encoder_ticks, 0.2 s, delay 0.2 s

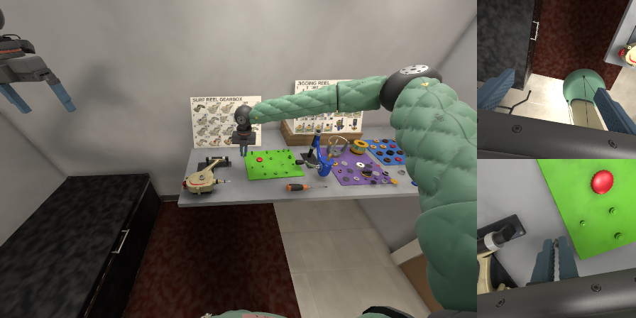R joints 100 31 -115 99 -84 69 -105, 772 -76 896, 0 0 -100, -16 -99 0, 8. L joints 127 76 -106 113 106 -105 38, 603 498 1233, 0 0 -100, 0 -100 0, 110. Torso joints 657. Base. Head -4 41. Camera 129 -4 1426, 75 -5 -66, -7 -100 0
3182,2395,743,3174,1089,2839,848,8,3497,2915,840,3331,3255,849,2475,110,657,0,0,2048,2002,2520

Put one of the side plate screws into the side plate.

3175,2319,777,3203,1083,2855,502,0,3497,2915,840,3332,3255,849,2475,110,657,0,0,2048,2003,2520
